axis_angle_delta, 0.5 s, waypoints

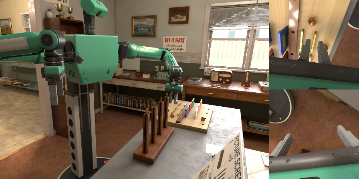R 436 -411 321, 0 0 -100, 82 -58 0, 110. L 474 361 129, 0 0 -100, -96 -28 0, 18. Base. Camera 1106 -704 527, -66 71 -25, 73 68 1

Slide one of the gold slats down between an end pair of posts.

right position: 0.0 0.0 0.0
left position: -2.0 4.9 -4.5; rotation: 0.03 -0.41 -0.91 0.4
base: 0.0 0.0 0.0
